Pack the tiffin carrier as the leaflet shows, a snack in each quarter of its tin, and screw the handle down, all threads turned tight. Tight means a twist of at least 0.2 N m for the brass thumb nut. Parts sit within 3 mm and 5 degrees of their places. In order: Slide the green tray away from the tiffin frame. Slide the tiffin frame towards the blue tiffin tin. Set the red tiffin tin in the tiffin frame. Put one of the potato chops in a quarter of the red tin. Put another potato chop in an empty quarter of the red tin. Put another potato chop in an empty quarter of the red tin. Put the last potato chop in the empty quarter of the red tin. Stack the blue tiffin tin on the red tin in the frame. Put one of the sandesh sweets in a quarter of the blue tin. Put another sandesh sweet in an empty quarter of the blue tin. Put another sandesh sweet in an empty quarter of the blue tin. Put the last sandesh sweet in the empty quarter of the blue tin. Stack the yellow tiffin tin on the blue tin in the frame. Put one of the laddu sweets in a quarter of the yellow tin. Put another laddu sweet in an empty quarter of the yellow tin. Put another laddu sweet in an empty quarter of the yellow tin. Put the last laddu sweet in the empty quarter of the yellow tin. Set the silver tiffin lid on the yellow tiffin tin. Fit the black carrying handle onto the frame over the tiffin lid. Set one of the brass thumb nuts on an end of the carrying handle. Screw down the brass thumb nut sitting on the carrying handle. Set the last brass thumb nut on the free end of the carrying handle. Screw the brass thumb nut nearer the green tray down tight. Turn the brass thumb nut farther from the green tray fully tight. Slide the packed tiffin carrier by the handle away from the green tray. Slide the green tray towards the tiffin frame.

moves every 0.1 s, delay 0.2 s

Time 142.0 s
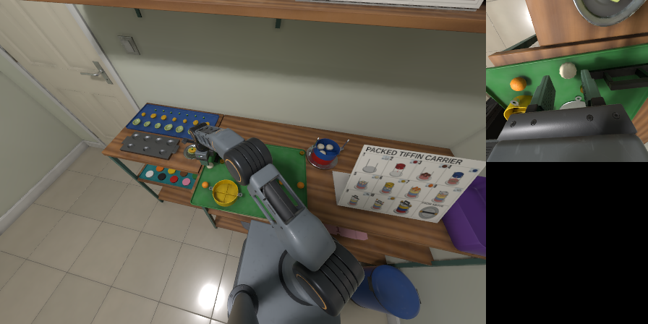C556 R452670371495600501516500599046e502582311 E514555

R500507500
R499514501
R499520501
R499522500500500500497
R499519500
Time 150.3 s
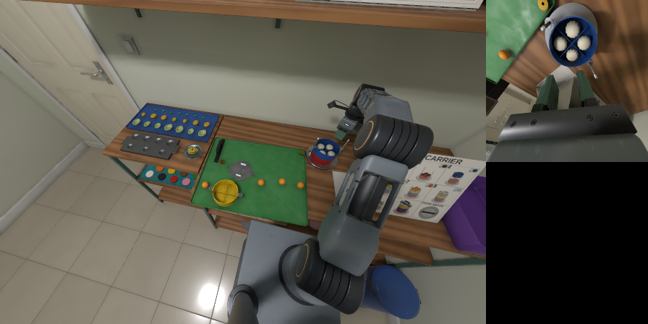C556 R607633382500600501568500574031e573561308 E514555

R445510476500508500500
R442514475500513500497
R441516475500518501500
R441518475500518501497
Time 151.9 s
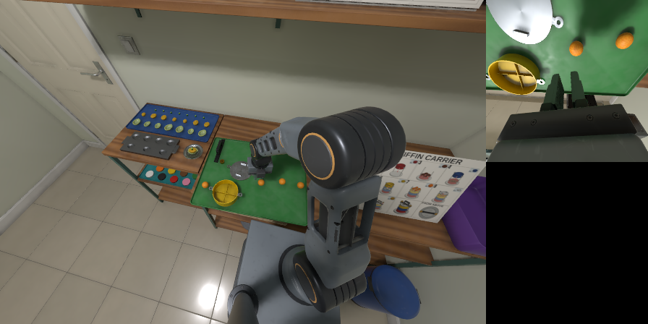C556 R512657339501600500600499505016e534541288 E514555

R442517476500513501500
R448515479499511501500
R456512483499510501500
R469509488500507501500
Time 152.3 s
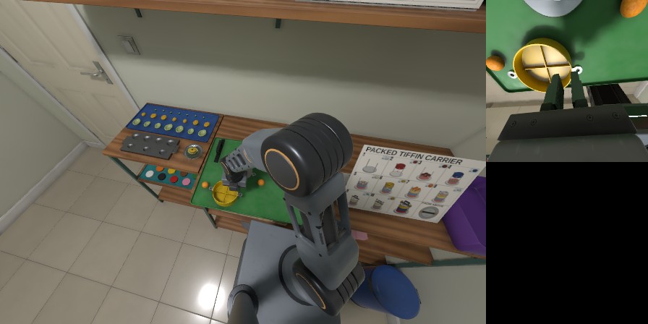C556 R488664329501600500599499485016e521545288 E514555

R481505493500504501500
R491502497
hold
hold
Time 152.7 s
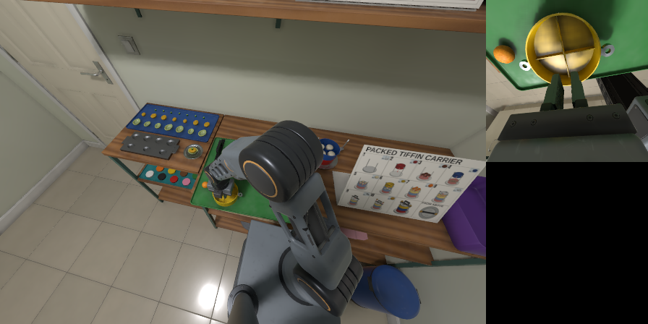C556 R477667324500600500597500476016e513549288 E514555

R500500501
hold
hold
hold
R500506500
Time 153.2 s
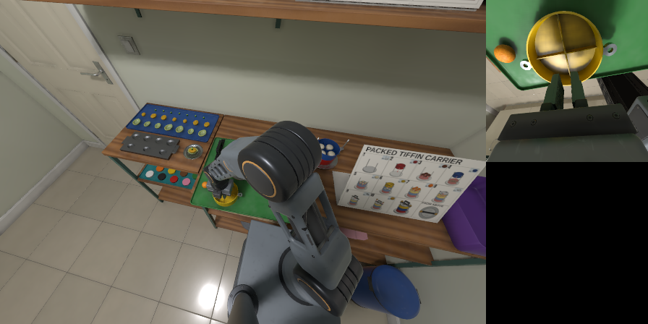C556 R476667324500600500597500476016e513549288 E514555

R501512501
R501518502
R501521501
R500522500
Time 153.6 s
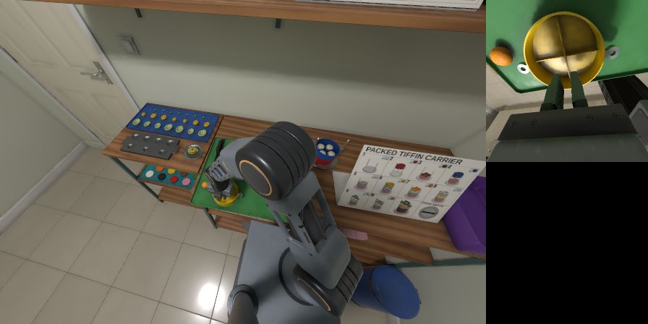C556 R477671324500600500597500476016e512550289 E514555

R500520501
R500516501
R500511500
R500505499
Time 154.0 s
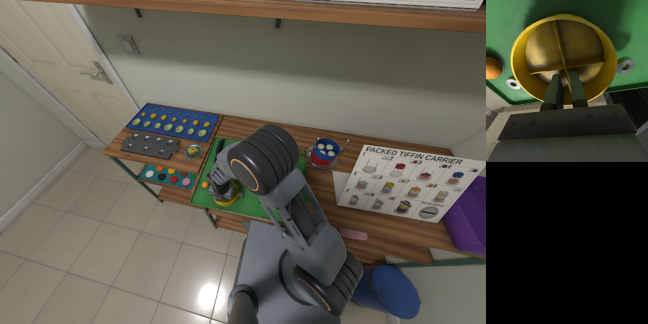C556 R477680324500600500597500476016e508556293 E514555

hold
hold
R500500500500500500484
hold
hold
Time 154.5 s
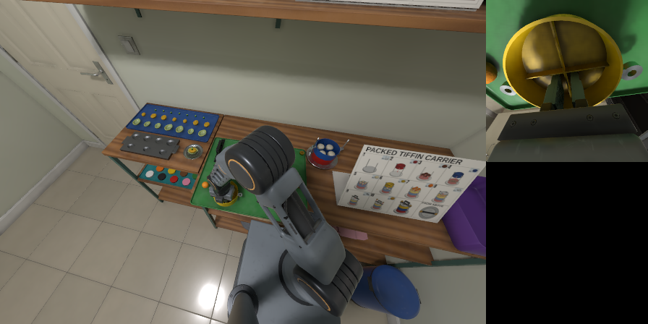C556 R477682324500600500597500476016e507557295 E514555

hold
hold
hold
hold
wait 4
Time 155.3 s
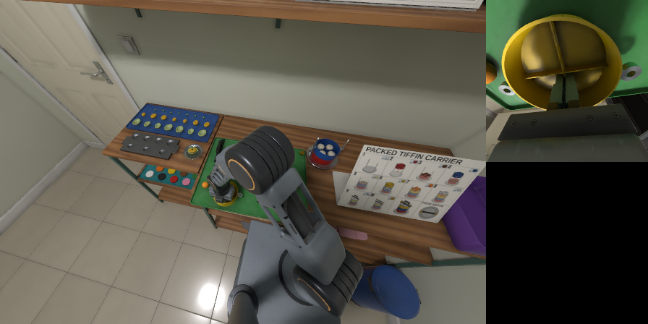C556 R477682324500600500597500476002e506557295 E514555

hold
R503493502
R507486504
R516484508500499500500
R526485512
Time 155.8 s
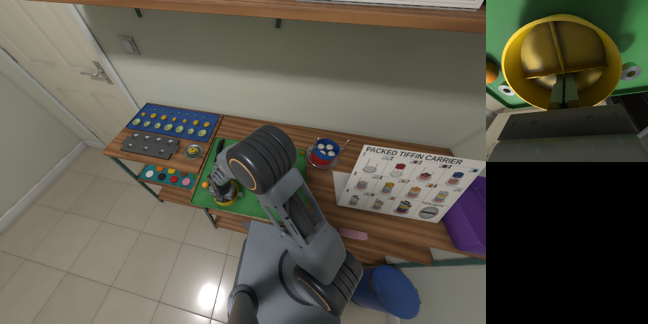C556 R478680325500600500597500476001e507557294 E514555

R540483519500499500500
R552480525500498500500
R558478528
R560477528501498499500
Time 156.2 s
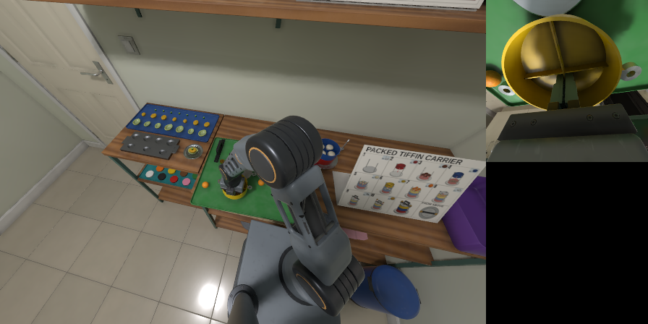C556 R491673331500600500598500478001e516551294 E514555

R560477528
R560477528500498499500
R560477529500498499500
R560477529
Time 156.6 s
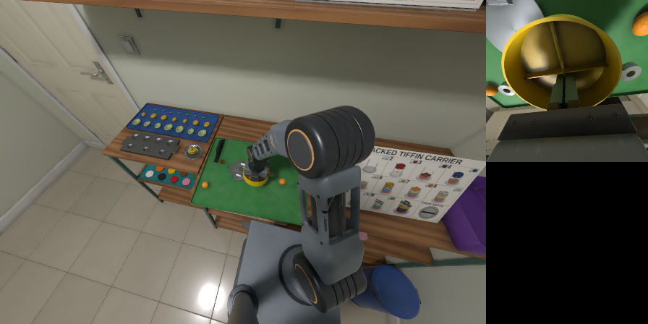C556 R515663343499600500598501480001e531546295 E514555

R560477529501498499500
R559477529
R560477529500498499500
R560477529500498499500
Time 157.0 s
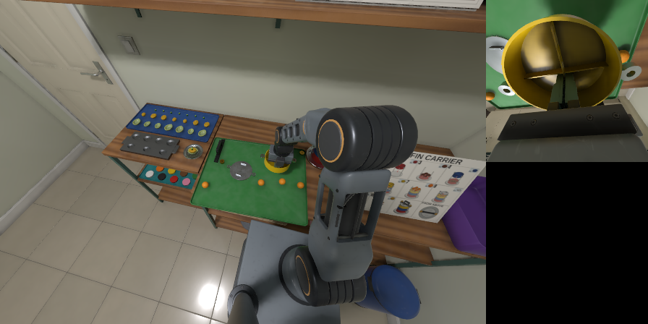C556 R540654355499600500599501483001e543544295 E514555

R560477529500498499500
R559477529500498499500
R559481528
R558486528500499499500
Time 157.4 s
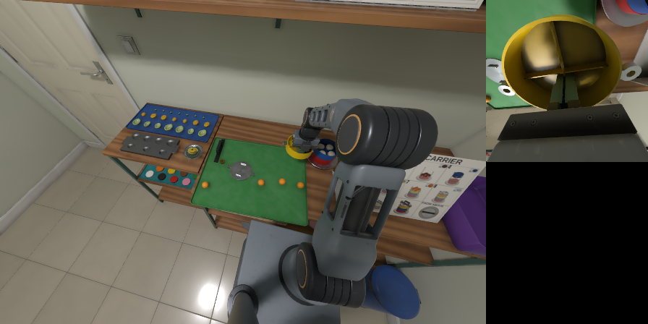C556 R566644368500600500599500486001e553546297 E514555

R560493529500498499500
R560498529
R554502526501499500500
R545502522501499500500
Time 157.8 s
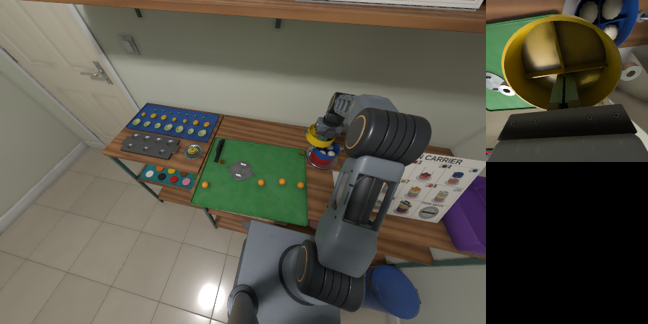C556 R591640380500600499599500488001e564554305 E514555

R531503516
R519504510500499499500
R508503505
hold
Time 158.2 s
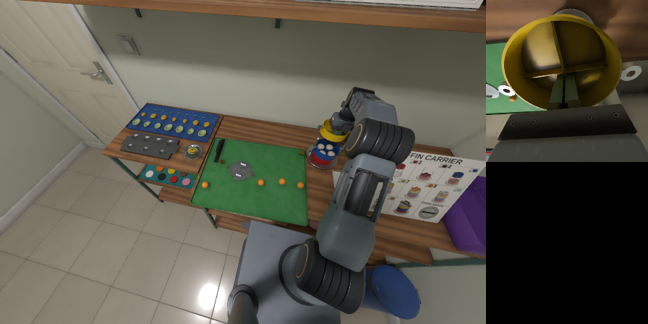C556 R607641388499600500599501490001e574567313 E514555

hold
R500499500501500500500
hold
hold
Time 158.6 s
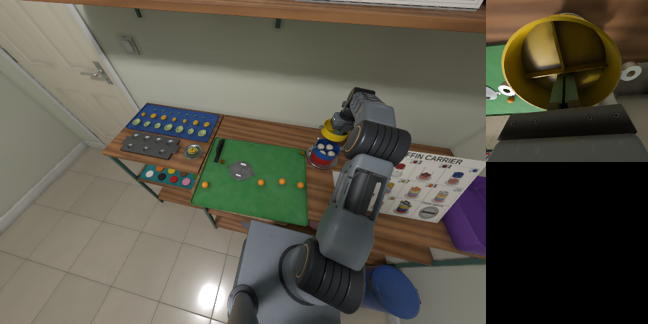C556 R609641389500600500600500490001e575570314 E514555

R499500500
hold
hold
hold
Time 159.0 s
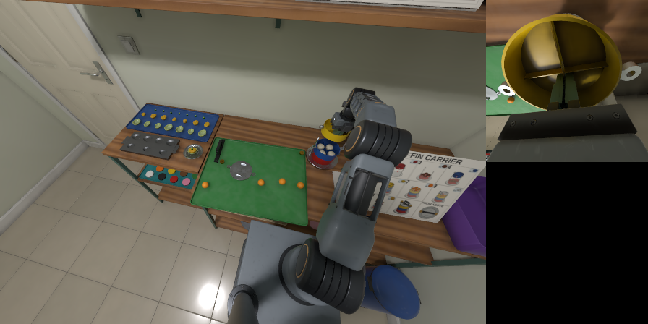C556 R609641389500600500600500490001e575569314 E514555

R499500492
R498501484
R498505483
R499512487
R500518493499499500500
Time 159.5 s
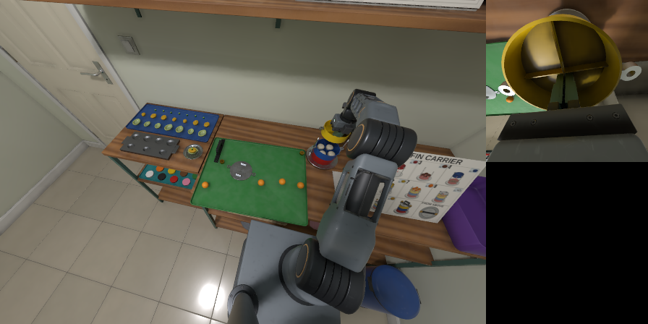C556 R608642386500600500600500490001e575566312 E514555

R500520497
R500518500
R500513501
R500509500
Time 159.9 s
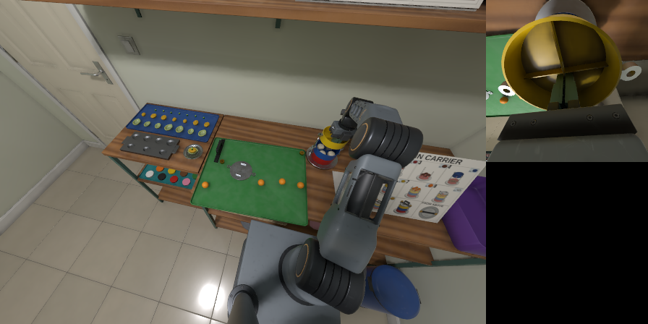C556 R608649382500600499600500491001e575566311 E514555

R499508500
R500508500
hold
R500499500
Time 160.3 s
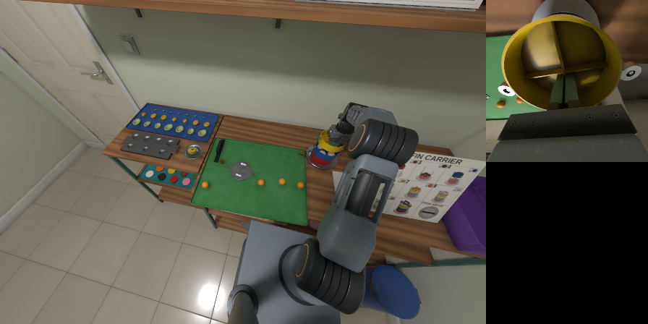C556 R608654382500600499600500491001e575568312 E514555

hold
hold
hold
R500505500
R500510500
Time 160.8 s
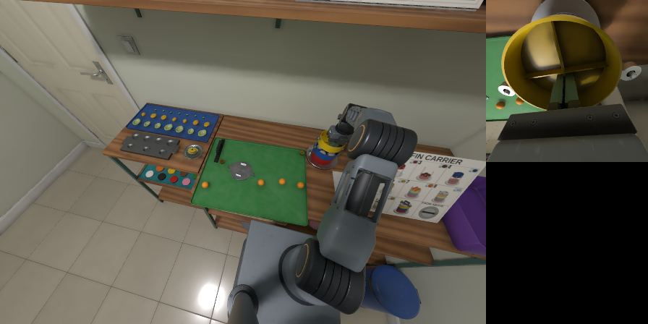C556 R608654382500600499600500491001e576568312 E514555

R500513500
R500513501
R500509500
R499507500
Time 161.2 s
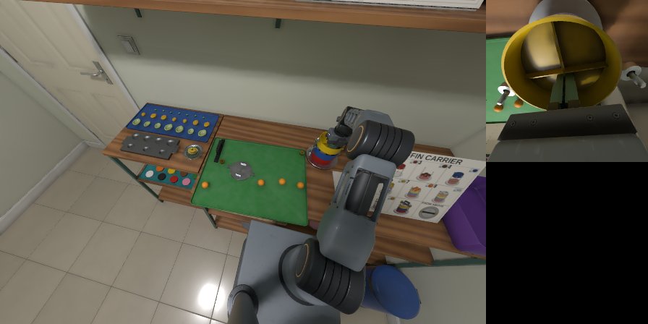C556 R608658382500600499600500491001e576569313 E514555

hold
hold
R500501500500500500513
hold
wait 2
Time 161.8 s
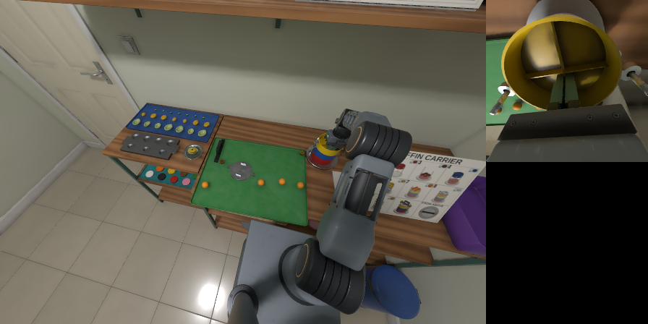C556 R608660382500600499600500491001e576571314 E514555

hold
hold
R500498500
R500491500
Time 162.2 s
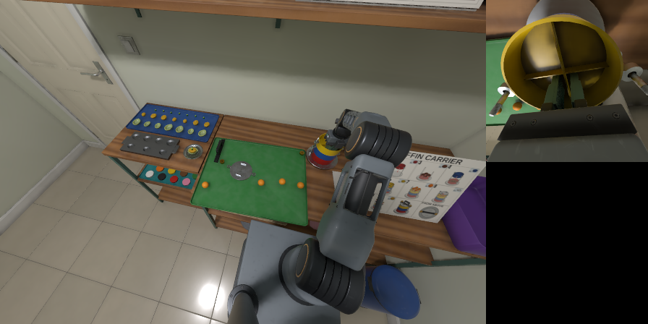C556 R608661382500600499600500491014e576571314 E514555

R499483500
R496473499500501500500
R490469497500502500530
R475477492500507500500
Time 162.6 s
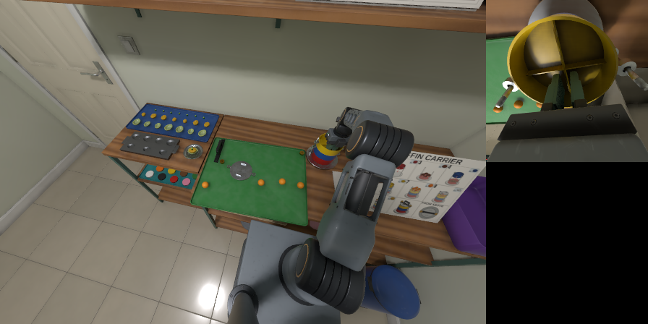C556 R608657382500600499600500491014e576569313 E514555

R461491486500513500500
R454503479500515500500
R454511473500516500500
R459520467500516501500
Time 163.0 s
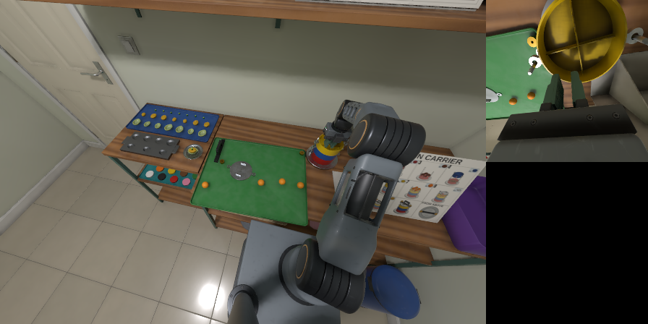C556 R598648379500600500598500481021e570560308 E514555

R464528461500517501500
R471531456500518501500
R477530453500517500500
R483526457500514500500
